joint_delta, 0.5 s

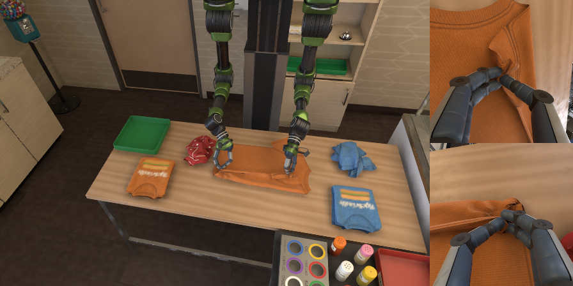R joints -2 -15 106 50 -55 60, 523 -139 32, 71 0 -70, -2 -100 -3, 0, tips 0 -3 140, 12 8 145, -12 8 145. L joints -1 -19 112 26 -30 141, 499 191 38, 47 0 -89, 82 -37 43, 0, tips 0 6 142, 12 -8 145, -12 -7 144. Torso joints 650. Base. Camera 1407 96 1190, -66 -19 -73, -22 97 -6

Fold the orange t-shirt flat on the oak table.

R514498503506489490527t500481506i500513502m500512502 L499497509490488513528t500518504i500486502m500486502 B500500500
